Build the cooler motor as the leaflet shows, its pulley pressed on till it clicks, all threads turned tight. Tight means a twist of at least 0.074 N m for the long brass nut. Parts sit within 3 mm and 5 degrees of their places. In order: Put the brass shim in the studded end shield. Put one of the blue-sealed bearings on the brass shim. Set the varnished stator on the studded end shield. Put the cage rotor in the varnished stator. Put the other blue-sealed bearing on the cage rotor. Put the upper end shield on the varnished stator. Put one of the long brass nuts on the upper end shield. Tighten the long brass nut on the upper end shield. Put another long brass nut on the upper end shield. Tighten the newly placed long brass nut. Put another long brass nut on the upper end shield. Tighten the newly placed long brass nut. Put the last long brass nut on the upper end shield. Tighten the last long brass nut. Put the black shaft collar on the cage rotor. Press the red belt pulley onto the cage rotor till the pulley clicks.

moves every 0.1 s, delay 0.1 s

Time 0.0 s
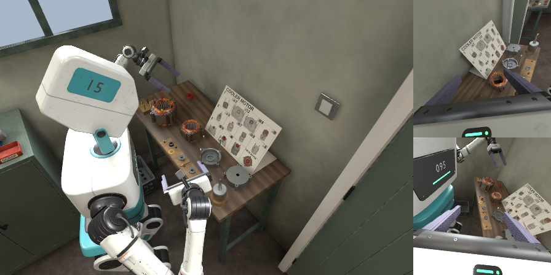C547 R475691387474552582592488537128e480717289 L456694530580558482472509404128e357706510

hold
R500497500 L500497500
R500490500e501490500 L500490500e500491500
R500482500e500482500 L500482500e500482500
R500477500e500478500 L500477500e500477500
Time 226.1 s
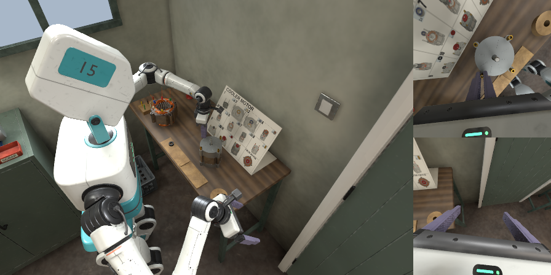C547 R536716347558579519532500405128e470701276 L495740477500600500469500405009e429668513

L499500501501555500500
L499500501501555500500
L499500501501556500500
L499500502501556500500e501495500
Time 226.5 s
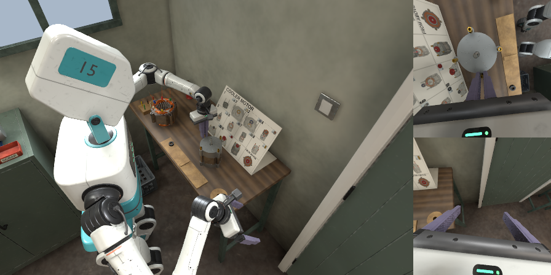C547 R536716347558579519532500405128e470701276 L495740477500600500409500459009e429669513

L499500502501556500500
L500500502501555500500
L500500502501555500500
L500500502501556500500
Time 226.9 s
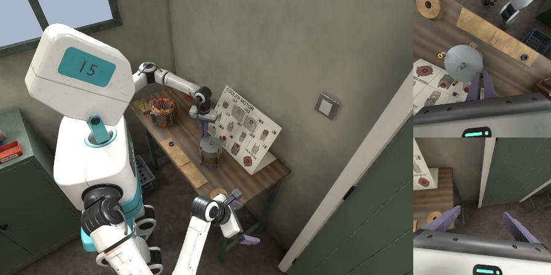C547 R536716347558579519532500405128e470701276 L495740477500600500409500541009e429668513

L500500502501556500500
L500500502501555500500
L500500501501553500500
L500500501501538500500
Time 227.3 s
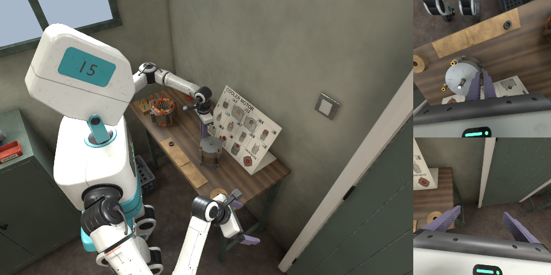C547 R536716347558579519532500405128e470701276 L495740477500600500468500595009e429668513

L500500501500520500500
L500500501500508500500
hold
hold
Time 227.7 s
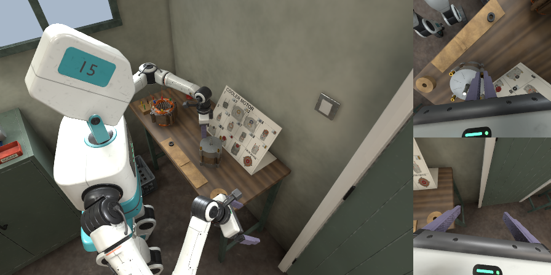C547 R536716347558579519532500405128e470701276 L495740477500600500494500600010e429669513

L500500501501500500514
hold
hold
hold
hold
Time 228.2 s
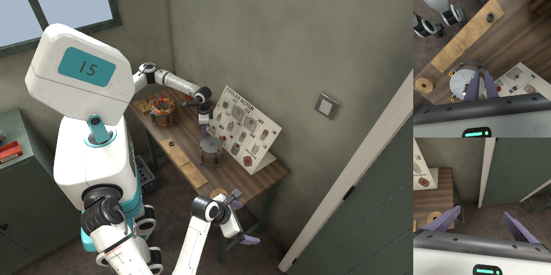C547 R536716347558579519532500405128e470701276 L495740478500600501494499600024e429669513

hold
L500499499
L500494499500499500500e500494501
L499488500499495501500
L494482501499484503500
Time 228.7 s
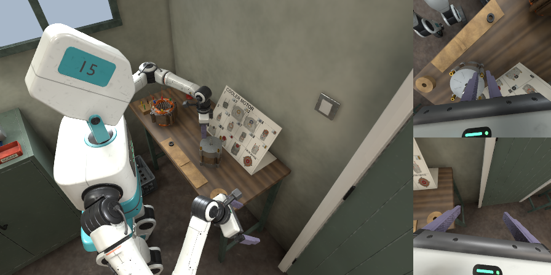C547 R536716347558579519532500405128e470701276 L495738477500600501493499600024e429668513

L487480502499472506520
L480485504497464508500
L474493505496460508500
L473501505495458507500
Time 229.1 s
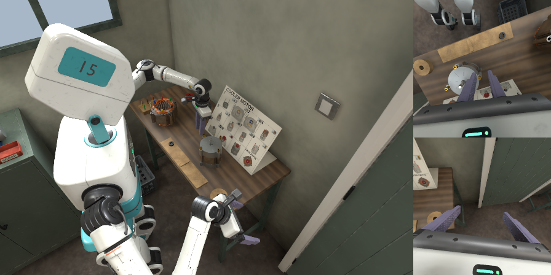C547 R536716347558579519532500405128e470701276 L488731479492600495451500587044e428665514

L474505503493458507500
L476508503492458506500e468504513
L479509503492458505500e463502512
L480509503491458503500
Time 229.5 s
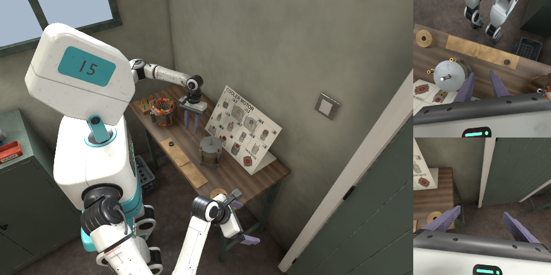C547 R536716347558579519532500405128e470701276 L477734480491597479409500541044e415667520

L481509502491458501500
L482509503491458500500
L483509504491459499500
L483509505491459497500
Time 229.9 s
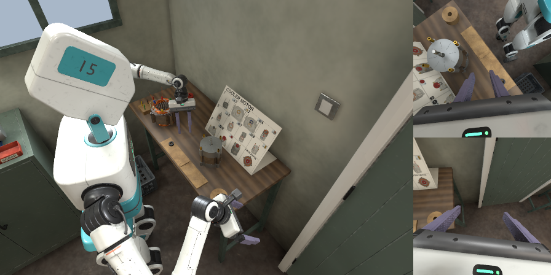C547 R536716347558579519532500405128e470701276 L469738481508593465402500478044e394668523

L483510507491458496500
L483511508492458494500
L483513509494459493500e442494481
L483514510495460493500e450494479
